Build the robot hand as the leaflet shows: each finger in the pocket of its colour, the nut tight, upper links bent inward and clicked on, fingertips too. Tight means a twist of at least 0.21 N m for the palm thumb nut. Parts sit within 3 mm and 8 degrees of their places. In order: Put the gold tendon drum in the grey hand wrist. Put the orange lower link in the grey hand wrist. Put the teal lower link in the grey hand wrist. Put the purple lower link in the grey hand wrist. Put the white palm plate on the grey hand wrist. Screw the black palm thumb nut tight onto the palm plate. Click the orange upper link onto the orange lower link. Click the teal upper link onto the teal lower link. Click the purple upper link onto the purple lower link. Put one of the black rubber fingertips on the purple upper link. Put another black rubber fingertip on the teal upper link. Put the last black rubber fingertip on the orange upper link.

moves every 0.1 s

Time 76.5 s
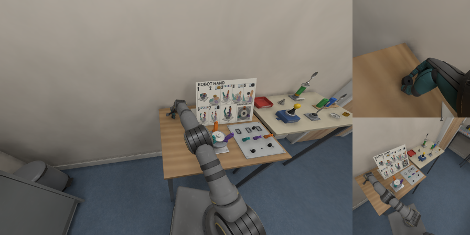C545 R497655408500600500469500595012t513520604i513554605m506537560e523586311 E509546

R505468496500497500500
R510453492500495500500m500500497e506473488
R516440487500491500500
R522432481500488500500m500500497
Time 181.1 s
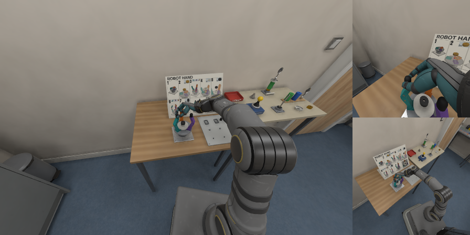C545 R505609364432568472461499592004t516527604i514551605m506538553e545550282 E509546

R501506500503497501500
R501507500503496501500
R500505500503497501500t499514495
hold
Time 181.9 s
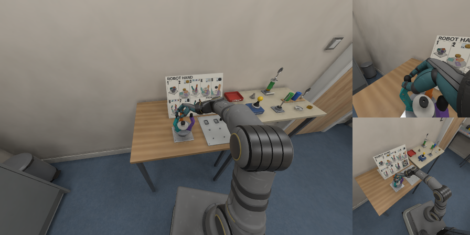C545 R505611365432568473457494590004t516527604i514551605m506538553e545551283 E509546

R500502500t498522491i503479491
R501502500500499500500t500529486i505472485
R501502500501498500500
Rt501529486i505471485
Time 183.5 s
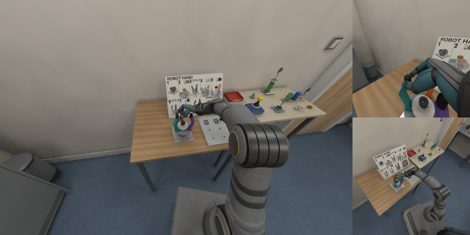C545 R506612365432568472454490588003t517528604i514551605m506537553e545552285 E509546

R501498501t500499500
R507492503t500499500i500502500
R516484506t500499500i500502500
R527472510500503499500t499495500i500505500m500500501
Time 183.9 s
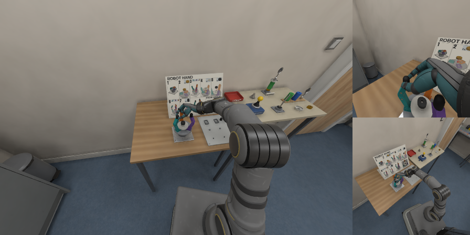C545 R507610365432568472454490588007t517526604i513554606m506537553e546552285 E509546

R538465514500506499500t497492500i499507500m500499505
R553471520499510498500t497493500m500500505
R566483525498514498500t497496500m500500505
R576494528497517497500m500500505
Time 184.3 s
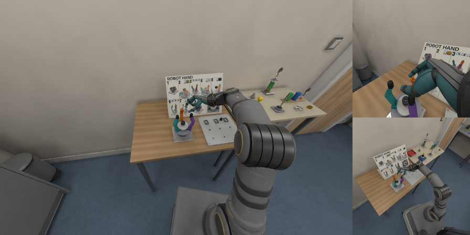C545 R522601371432569478462492592017t514519604i512560606m506537558e548552285 E509546

R579498529498518497500
R581500529498519497500
R581500530498519497500m500500502
R581500530498519497500
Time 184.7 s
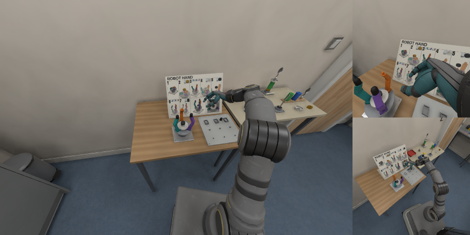C545 R548601381430571490481495598018t513518604i512561606m506537561e554556292 E509546

R580502530498518497500
R577510529498518497500
R574522527498517497500
R563541524499516498500
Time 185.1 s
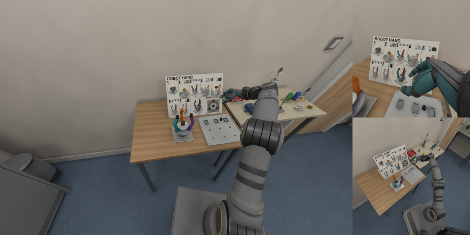C545 R573603391432573502501499600018t513518604i512561606m506537562e562565300 E509546

R552557519499513498500
R540571515499511498500
R532576512499509498500
R525574509500508499500
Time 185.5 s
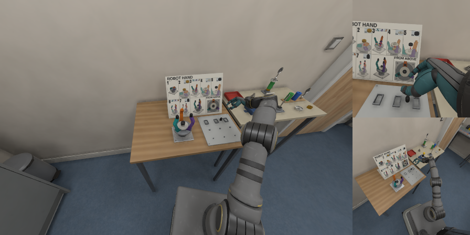C545 R588624397434575509514500599018t513518604i512561606m506537562e569577307 E509546

R519568507500506499500
R510554505500504499500
R503539504
R499522502
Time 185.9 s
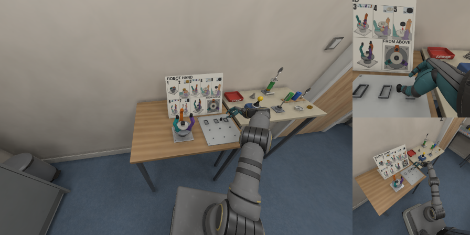C545 R593643400436575513519500598018t513518604i512561606m506537562e573586310 E509546

R498511501
hold
hold
hold
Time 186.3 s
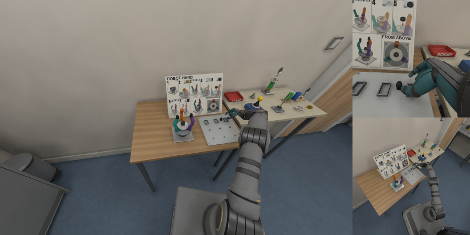C545 R593646400436576513520500598018t513518604i512561606m506537562e573587311 E509546

hold
hold
hold
R499499500
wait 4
R494508501
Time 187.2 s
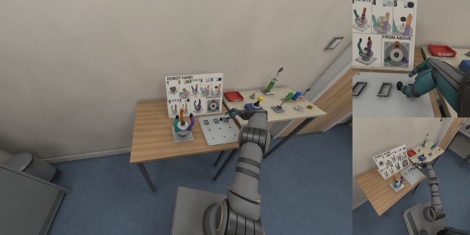C545 R592646400436576513520500598018t513518604i512561606m506537562e572586311 E509546

R488516502500501500500
R483523503
R484522502
R488516501
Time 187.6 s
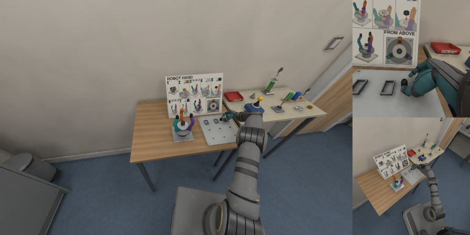C545 R588652401436576513520500598018t513518604i512561606m506537562e571587312 E509546

hold
hold
hold
hold
Rt499502500i500495499
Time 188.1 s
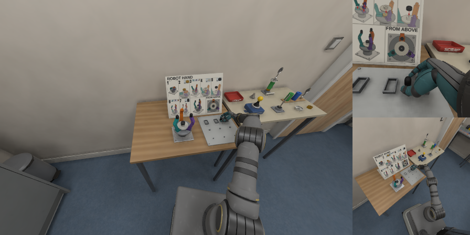C545 R586654401436576513520500598018t513518604i512561606m506537562e570587312 E509546

Rt499504500i500493499
Ri500494500
Rt500504500i500496500
Rt500503500i500496500
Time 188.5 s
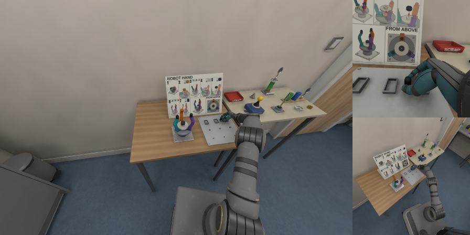C545 R586654401436576513520500598011t512522604i513555605m506537562e570587312 E509546

Rt500503500i500495500
Rt500503500i500495500
Rt500504500i500495500
Rt501502500i501497499
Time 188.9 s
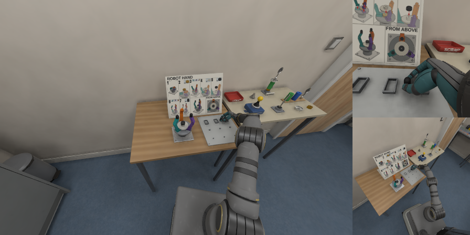C545 R586654401436576513520500598007t512524604i513551606m506537562e570587312 E509546

Rt501507498i502492497m500500498
Rt501513496i502487495m500500497
Rt501514495i502486494
R500498500t501515496i502486495m500500497
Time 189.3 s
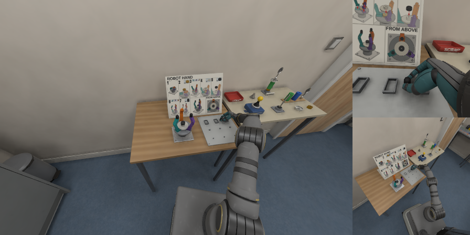C545 R586654401436576513520500598005t513526604i513549605m506537560e570587312 E509546

R499490500m500500497
R496480499500499500500
R482471496500497500500m500500497
R467465492500495500500
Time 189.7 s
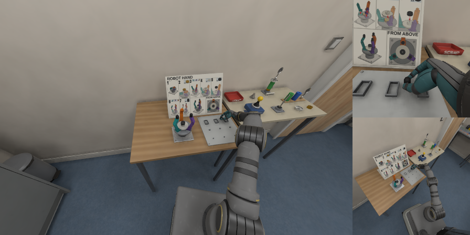C545 R585649401436576513520500598005t512526604i513549605m506537557e568584311 E509546

R450462488500493500500
R441459485500492500500t502514495m500500498
R435458484500491500500
R433457484499490500500
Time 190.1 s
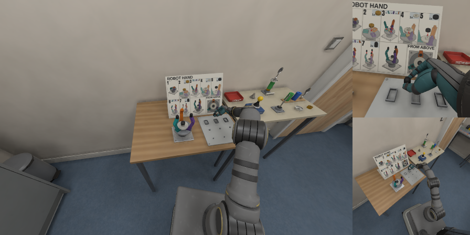C545 R567636396435576508512499599005t513526604i513550605m506537555e559570306 E509546

R433457484499490500500m500501498
R433457484499490500500
R433457483500490500500
R432457483500490500500
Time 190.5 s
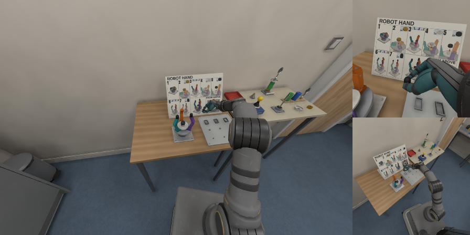C545 R545622391435576501501500600005t513526604i513550605m506538553e550560297 E509546

R433457484500491501500
R434457484500491501500
R439461485500491500500
R447466487500492500500
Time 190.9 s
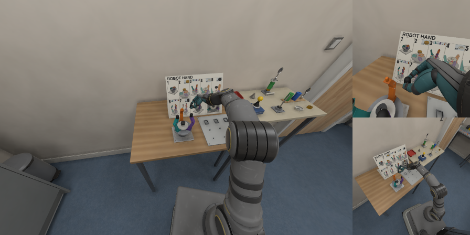C545 R524609385435576494491500600005t513526604i513550605m506538553e544554288 E509546

R460479490500494500500
R473491493
R486499496
R494501499499499501500
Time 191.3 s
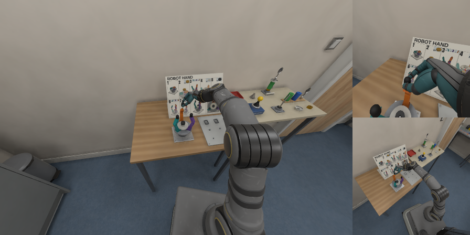C545 R513604382436576491486500599005t513526604i513550605m506538553e542552285 E509546

R499500500
hold
R501500500500500500500
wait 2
R501501500
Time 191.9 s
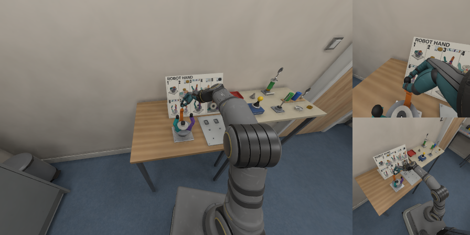C545 R512604382435576490485500599005t513526604i513550605m506538553e542552285 E509546

R502503501
R502505501499500499500
R502506502
R502507502499500499500
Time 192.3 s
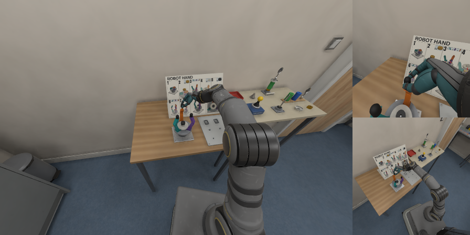C545 R512606382436576490485501599005t513526604i513550605m506538553e542553286 E509546

R502507501499500499500
R502507501
R501506500
R501506500
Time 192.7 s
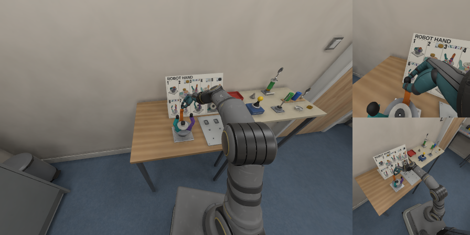C545 R513608383437577489485502599005t513526604i513550605m506538553e542553287 E509546

R501506500501499500500
R501506500502497500500
R501506500503496500500
R501506500503496501500
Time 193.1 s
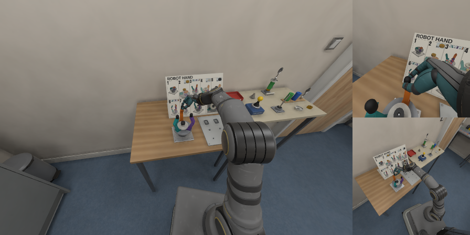C545 R513610383437577489483500598005t514526604i513550605m506538553e542554288 E509546

hold
hold
hold
hold
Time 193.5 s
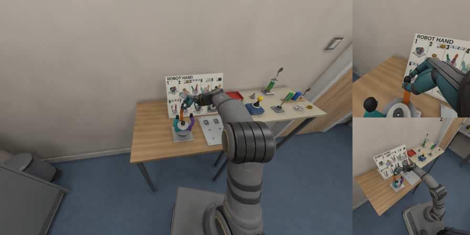C545 R513610383436576489481498598005t514526604i513550605m506538553e542554288 E509546

R500502500500499500500t500516494i503482492
R500502500501499500500t501525489i505473486m500500501
R500502500501498500500t501528487i506471484
R500502500501498500500t501529487i506471484
R500504500501498500500m500500499
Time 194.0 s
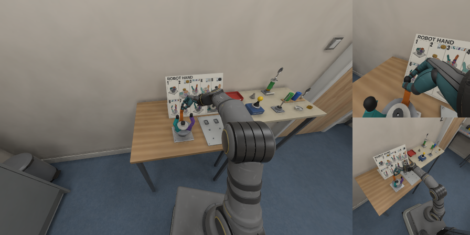C545 R513610383436576489479497598004t514527604i513549605m506538553e542554289 E509546

R500505500502498500500
R501507500502498500500
R501508500502497500500
R501510500
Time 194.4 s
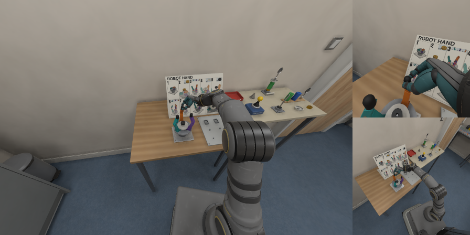C545 R513611383436576490477494597004t515527604i514549605m506538552e543554289 E509546

R501510500
hold
R501507500
hold
hold
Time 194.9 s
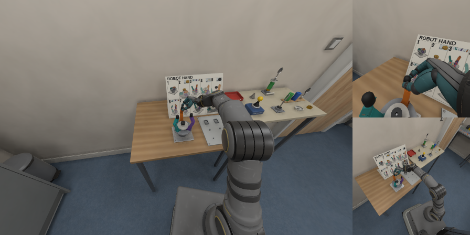C545 R513612383436576489476493597004t515527604i514549605m506538552e543555290 E509546

R500502500t499522491i504477489
R500499500t499508498i501492497
R500498500t500499500i500501500
R502497500t500499500i500501500
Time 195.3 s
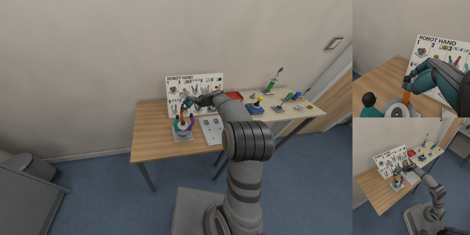C545 R513611383437577489476494597006t515526604i513551605m506538552e543555289 E509546

R506492501t500498500i500501500
R512485500t500498500i500501500
R517474493t500495500i500506500m500500501
R519465482t499489500i500512500m500499505
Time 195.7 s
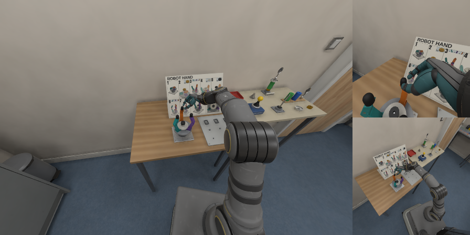C545 R516606382437577489476494597012t515522604i513555606m506538553e544554288 E509546

R518457469t498487500i499514500
R516453459m499500505
R514455457t499495500m499500505
R511460460m499500505
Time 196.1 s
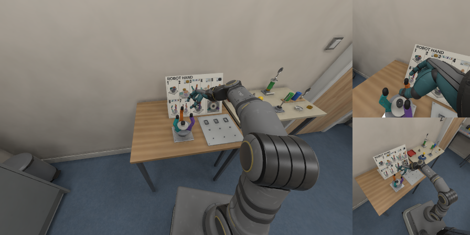C545 R521592370437577490476494597028t513511604i513567606m505537559e546548275 E509546

R509469468i500501500
R507477477m500500502
R504486486
hold
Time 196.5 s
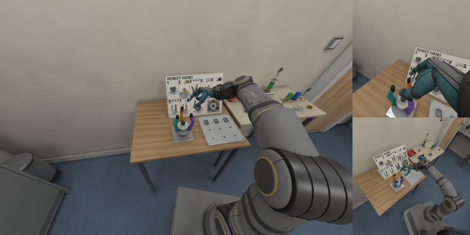C545 R523585362437577489476494597029t513511604i513567606m505537562e549546266 E509546

hold
hold
hold
hold
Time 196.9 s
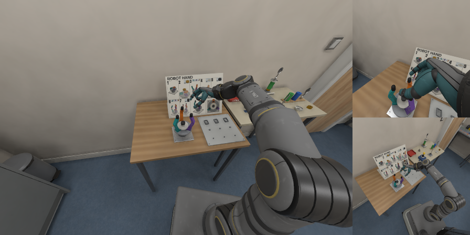C545 R523584362437577489476494597029t513511604i513567606m505537562e549546265 E509546

hold
hold
hold
hold
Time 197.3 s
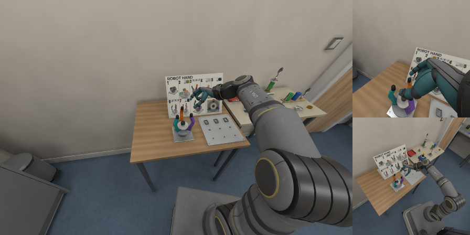C545 R523584362437577489476494597029t513511604i513567606m505537562e549546265 E509546

done
